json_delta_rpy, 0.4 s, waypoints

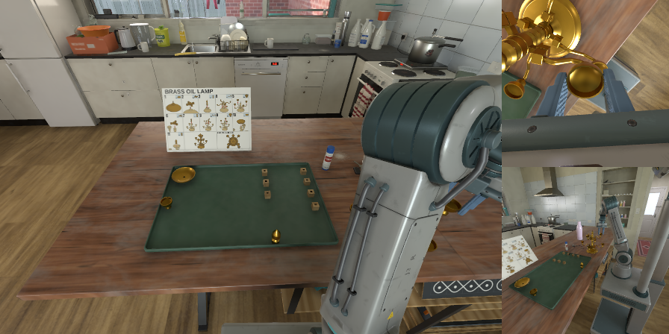R 360 -349 1123, 4 2 -100, -76 -65 -4, 40. Base. Camera 8 149 1542, 76 0 -65, -1 -100 0

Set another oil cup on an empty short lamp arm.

{"arm": {"position": {"x": -0.2, "y": -0.1, "z": -2.8}, "grip": 0.27}}
